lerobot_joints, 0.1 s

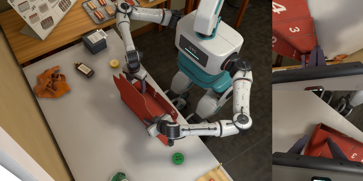R joints 111 34 -107 103 -71 79 -132, 439 -115 51, -1 7 -100, -30 95 7, 80. L joints 92 44 -92 81 132 -64 -63, 536 90 76, -1 -72 -70, 100 -1 0, 2. Torso joints 227. Base. Camera 959 613 1388, -32 -45 -84, -78 62 -3
{"right_j1.pos": 111.4, "right_j2.pos": 33.7, "right_j3.pos": -106.6, "right_j4.pos": 102.8, "right_j5.pos": -71.2, "right_j6.pos": 78.6, "right_j7.pos": -132.4, "right_grip.pos": 63, "left_j1.pos": 92.0, "left_j2.pos": 43.6, "left_j3.pos": -92.5, "left_j4.pos": 80.7, "left_j5.pos": 131.6, "left_j6.pos": -64.1, "left_j7.pos": -63.1, "left_grip.pos": 2, "t1.pos": 226.6, "forward.pos": 0.0, "left.pos": 0.0, "turn_left.pos": 0.0}

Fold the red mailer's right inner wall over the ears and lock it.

{"right_j1.pos": 111.0, "right_j2.pos": 31.5, "right_j3.pos": -109.7, "right_j4.pos": 101.2, "right_j5.pos": -74.0, "right_j6.pos": 79.3, "right_j7.pos": -123.9, "right_grip.pos": 62, "left_j1.pos": 92.0, "left_j2.pos": 42.5, "left_j3.pos": -92.9, "left_j4.pos": 79.5, "left_j5.pos": 131.6, "left_j6.pos": -65.4, "left_j7.pos": -63.3, "left_grip.pos": 0, "t1.pos": 225.3, "forward.pos": 0.1, "left.pos": -0.1, "turn_left.pos": 0.0}
